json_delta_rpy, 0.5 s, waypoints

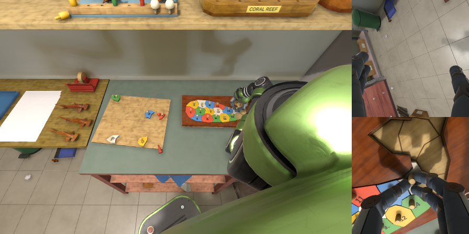R 397 -665 41, 0 0 -100, -91 -42 0, 2, tips 0 -8 145, 12 15 147, -12 7 146. L 189 525 3, 59 14 -80, -72 -36 -60, 126, tips 0 75 145, 12 -74 147, -12 -74 147. Base. Head -32 56. Camera 92 -39 819, 47 -30 -83, -53 -85 0

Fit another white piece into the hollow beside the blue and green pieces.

{"right": {"position": {"x": 0.0, "y": 0.8, "z": 0.4}, "grip": 0.09, "thumb": {"thumb_x": 0.0, "thumb_y": -5.3, "thumb_z": 0.4}, "index": {"index_x": 0.0, "index_y": 5.4, "index_z": 0.2}, "middle": {"middle_x": 0.0, "middle_y": 4.9, "middle_z": 0.0}}, "left": {"position": {"x": 0.1, "y": 0.0, "z": 0.0}, "rotation": {"roll": 0.0, "pitch": -0.1, "yaw": 0.0}}, "base": {"forward": 0.0, "left": 0.1, "turn_left": 0.0}}
